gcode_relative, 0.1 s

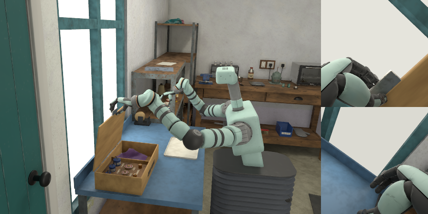R 574 -320 209, 16 26 -95, 99 0 17, 43, tips 13 12 105, 18 67 105, 3 67 105. L 731 305 332, 59 -4 -81, -81 -1 -59, 12, tips 13 -27 104, 18 -52 105, 3 -52 105. Base. Camera 290 1589 758, 16 -95 -28, -98 -17 3

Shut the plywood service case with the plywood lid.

T1 G91 G1 X0.0 Y0.0 Z0.0 A0.0 B0.0 C0.0 S43.5
T2 G91 G1 X-8.0 Y0.0 Z-1.7 A-0.2 B-0.7 C-0.1 S11.8
